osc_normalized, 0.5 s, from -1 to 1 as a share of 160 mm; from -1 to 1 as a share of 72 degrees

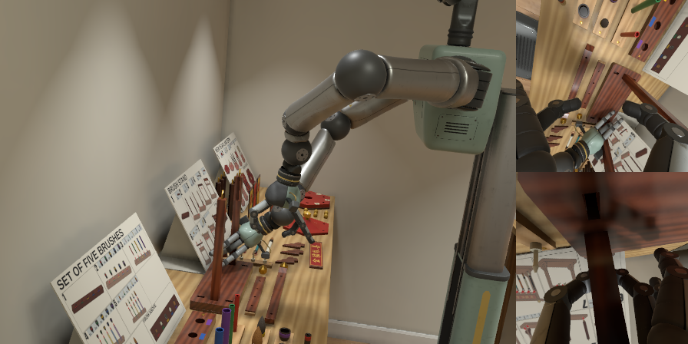R 666 26 65, 78 11 -62, -6 99 10, 1, tips 0 -10 144, 23 78 145, 0 9 146, -23 78 145. L 486 265 241, 18 0 -98, 92 35 17, 53, tips 0 36 131, 23 -103 129, 0 -34 133, -23 -102 129. Base. Camera 345 1559 743, 14 -96 -25, -98 -17 9

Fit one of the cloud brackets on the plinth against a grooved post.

[-0.025, 0.016, -0.005, 0.000, 0.000, 0.000, 1.00, 0.000, 0.000, 0.000, 0.000, 0.000, 0.000, 0.000, 0.000, 0.000, 0.000, 0.000, 0.000, 0.000, 0.000, 0.000, 0.000, 0.000, 0.000, 0.16, 0.000, 0.000, 0.000, 0.000, 0.000, 0.000, 0.000, 0.000, 0.000, 0.000, 0.000, 0.000, 0.000, 0.000, 0.000]
